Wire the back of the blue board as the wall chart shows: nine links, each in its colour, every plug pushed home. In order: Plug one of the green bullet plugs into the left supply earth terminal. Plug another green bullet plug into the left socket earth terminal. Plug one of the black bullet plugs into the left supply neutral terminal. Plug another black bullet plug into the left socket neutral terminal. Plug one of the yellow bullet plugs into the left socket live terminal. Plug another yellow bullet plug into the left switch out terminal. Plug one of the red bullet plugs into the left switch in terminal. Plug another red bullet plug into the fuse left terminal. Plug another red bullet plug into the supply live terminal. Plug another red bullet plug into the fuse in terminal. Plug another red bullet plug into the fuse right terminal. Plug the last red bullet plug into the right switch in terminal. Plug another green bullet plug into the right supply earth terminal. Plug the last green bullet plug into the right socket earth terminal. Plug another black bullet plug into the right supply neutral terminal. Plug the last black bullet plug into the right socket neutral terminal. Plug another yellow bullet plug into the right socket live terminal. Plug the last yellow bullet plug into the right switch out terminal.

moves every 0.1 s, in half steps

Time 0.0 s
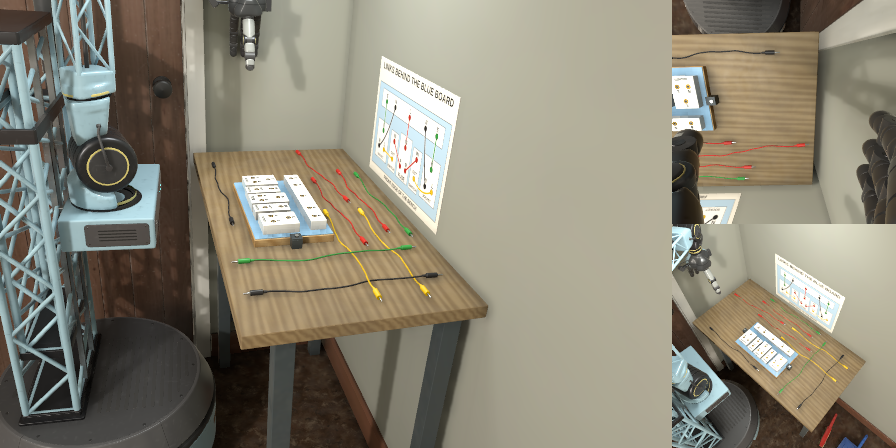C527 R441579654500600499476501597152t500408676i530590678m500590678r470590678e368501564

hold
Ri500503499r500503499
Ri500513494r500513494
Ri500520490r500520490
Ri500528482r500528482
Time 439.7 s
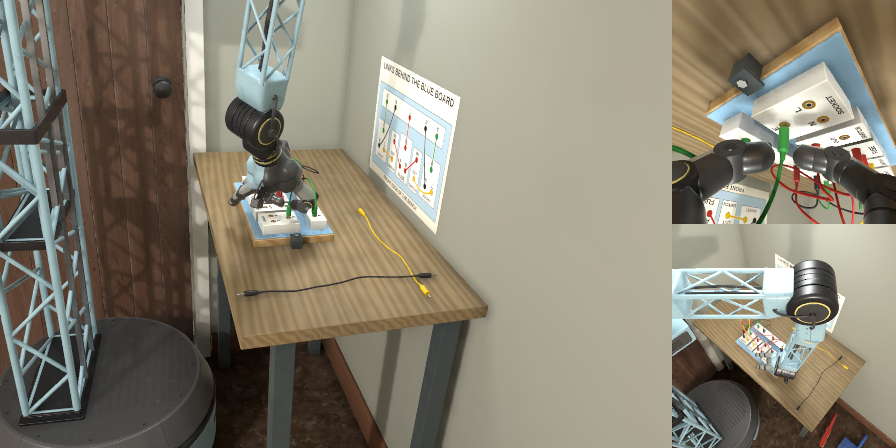C527 R481637540520585549407500537015t500480657i530624657m500518660r470619662e476464496

R500488507474500511500
R499496502r500505496
hold
hold
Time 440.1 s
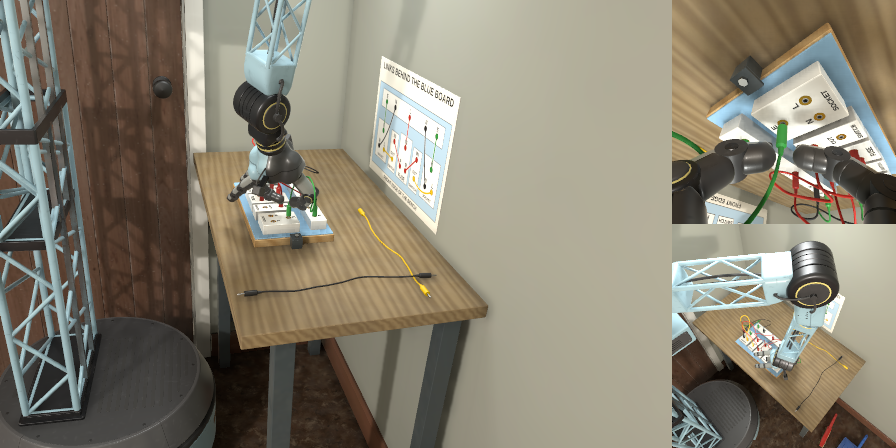C527 R480636540517589542407500538014t500481658i530625657m500518660r470624658e480459503

Rm500499500
R502500501t500504500m500496500
Rm500495500
Rt500504500m500495500
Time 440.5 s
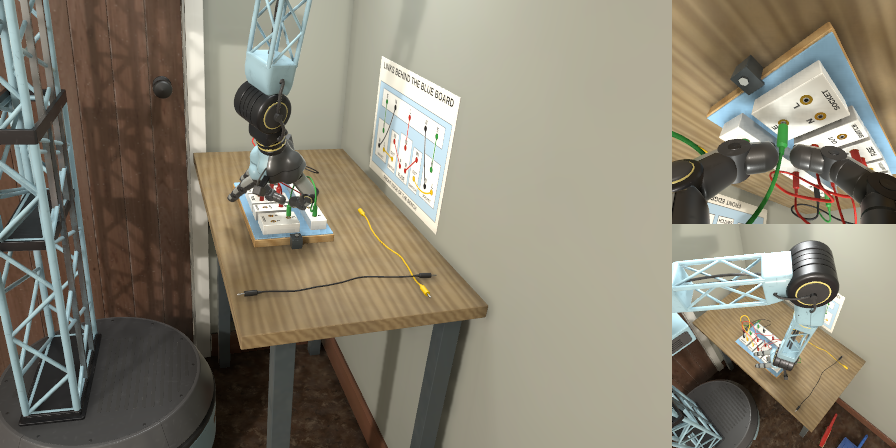C527 R481636540517589542407500537008t500483658i530625657m500514660r470625657e480459504

Rt500504500m500495500
Rm500495500
R500504500t500503500m500495500
R500510500t500504500m500495500
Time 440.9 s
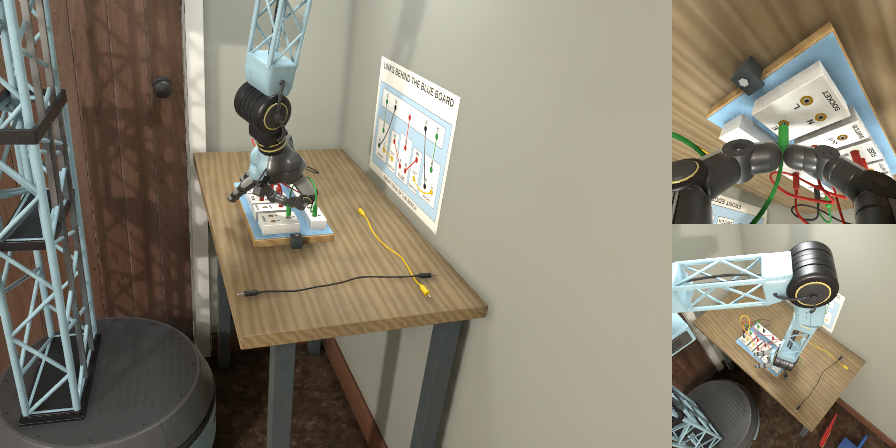C527 R481637540517589542407500537000t500486658i530625657m500509660r470625657e480459504

R500514500t500504500m500495500
R500514500t500500499m500499500
R499518502t500502498i500498502m500494497r500497502
R499520502i500495504r500496503
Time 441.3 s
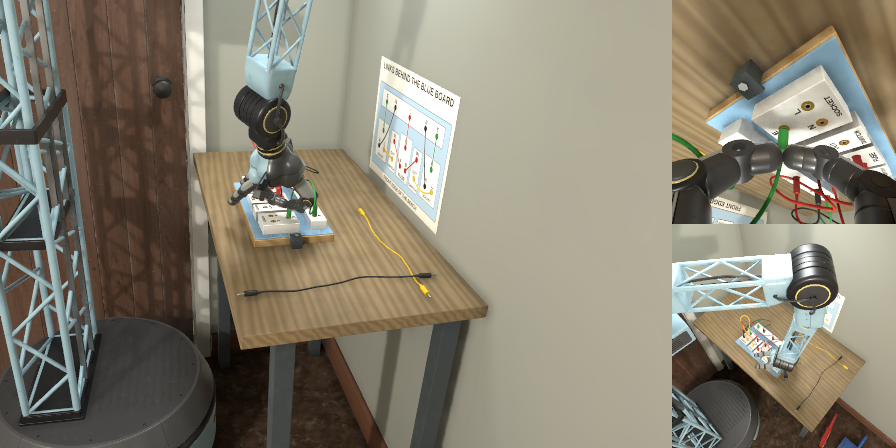C527 R481638540517589542407500537000t500486657i530624657m500509659r470624657e480461504

Rt500503499i500494505r500495504
R500510503i500495504r500496504
hold
Ri500498502r500497503
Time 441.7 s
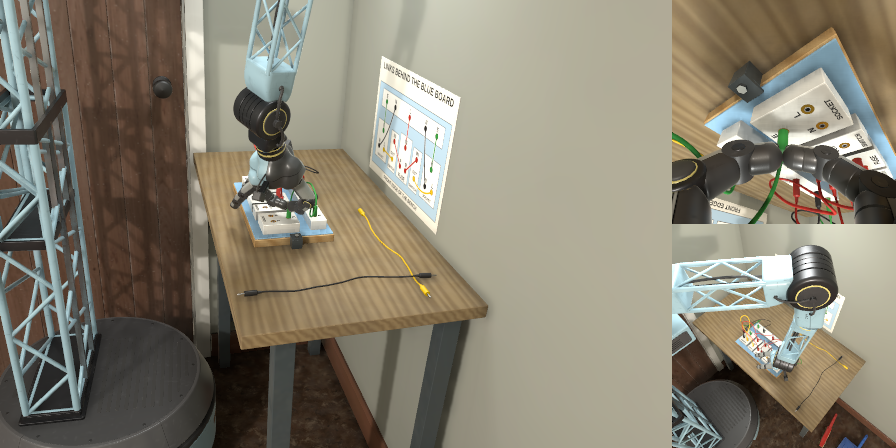C527 R481639540517589542407500538000t500486657i530619662m500509659r470620662e480462504

Rr500498501
R500506503t500501500i500501500m500498499r500502498
R500498500t500497501i500504496m500504501r500505496
R494482488t500494501i500506495m500508501r500510491
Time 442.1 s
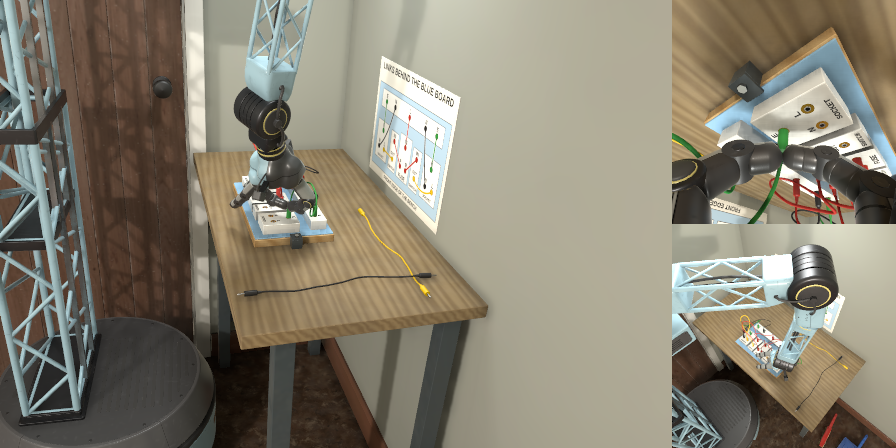C527 R481639539517589542407500537001t500485657i530619662m500510659r470618663e480462504

R487462470m500509501r500509492
R474444441r500505496e465442456
R466436412498502503500i500503497m500503500r500505496
R466444399482514511500
